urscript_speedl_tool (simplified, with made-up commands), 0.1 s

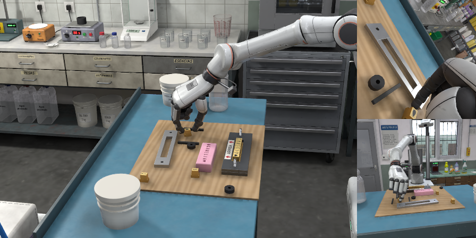R 7 757 1534, -4 98 21, -98 0 -19, 12, tips 22 43 177, 22 90 179, 9 61 105, -14 57 94, -30 55 85. Base. Camera 795, -2 43 90, 100 4 0

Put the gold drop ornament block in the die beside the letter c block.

speedl(in_tool([0.002, 0.007, -0.001, 0.00, 0.00, 0.00]), a=5)
rq_move(246)
set_thumb([-0.005, 0.015, 0.004])
set_index([0.000, -0.019, 0.004])
set_middle([0.000, 0.000, 0.000])
set_ring([0.000, 0.000, 0.000])
set_little([0.000, 0.000, 0.000])
set_base([0.000, 0.000, 0.00])
